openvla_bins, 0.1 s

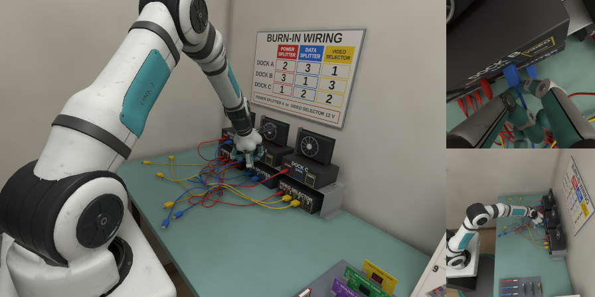R 118 37 996, 29 66 69, -67 66 -34, 39, tips 0 28 99, 6 0 145, 16 22 108, -16 22 108, -10 -1 146. Base. Camera 1305, 6 -93 -36

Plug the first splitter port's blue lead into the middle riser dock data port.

127 128 127 128 128 128 62 128 128 128 128 128 128 128 128 128 128 128 128 128 128 128 128 128 128
